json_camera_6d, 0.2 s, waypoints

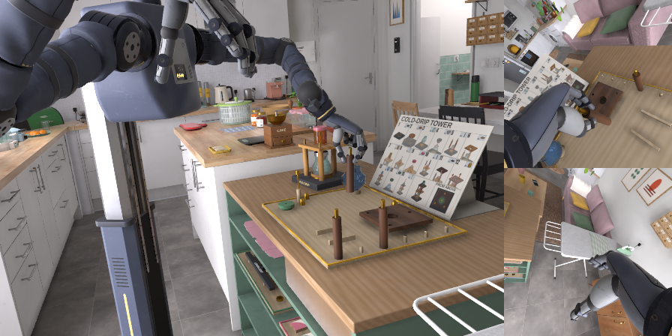R -60 -123 509, 9 97 24, 96 -3 -26, 96, tips 15 -12 123, 21 106 124, 4 106 125, -13 107 122, -28 104 102. L 282 -27 1173, 10 97 23, -97 4 22, 14, tips 15 -33 124, 23 -62 125, 5 -62 125, -10 -42 56, -22 -42 51. Base. Camera 496, -9 -97 -24
{"right": {"position": [-0.060, -0.123, 0.509], "rotation": [0.249, -0.258, 0.934, 0.964, -0.027, -0.264], "gripper": 0.096, "thumb": [0.015, -0.012, 0.123], "index": [0.021, 0.106, 0.124], "middle": [0.004, 0.106, 0.125], "ring": [-0.013, 0.107, 0.122], "little": [-0.028, 0.104, 0.102]}, "left": {"position": [0.282, -0.027, 1.173], "rotation": [-0.204, 0.250, -0.947, -0.974, 0.043, 0.221], "gripper": 0.014, "thumb": [0.015, -0.033, 0.124], "index": [0.023, -0.062, 0.125], "middle": [0.005, -0.062, 0.125], "ring": [-0.010, -0.042, 0.056], "little": [-0.022, -0.042, 0.051]}, "base": [0.000, 0.000, 0.000]}

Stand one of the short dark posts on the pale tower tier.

{"right": {"position": [-0.060, -0.124, 0.509], "rotation": [0.249, -0.257, 0.934, 0.964, -0.027, -0.265], "gripper": 0.096, "thumb": [0.015, -0.012, 0.123], "index": [0.021, 0.106, 0.124], "middle": [0.004, 0.106, 0.125], "ring": [-0.013, 0.107, 0.122], "little": [-0.028, 0.104, 0.102]}, "left": {"position": [0.287, -0.052, 1.220], "rotation": [-0.114, 0.248, -0.962, -0.989, 0.062, 0.133], "gripper": 0.000, "thumb": [0.016, -0.047, 0.119], "index": [0.022, -0.053, 0.122], "middle": [0.006, -0.056, 0.122], "ring": [-0.010, -0.042, 0.056], "little": [-0.021, -0.041, 0.051]}, "base": [0.000, 0.000, 0.000]}
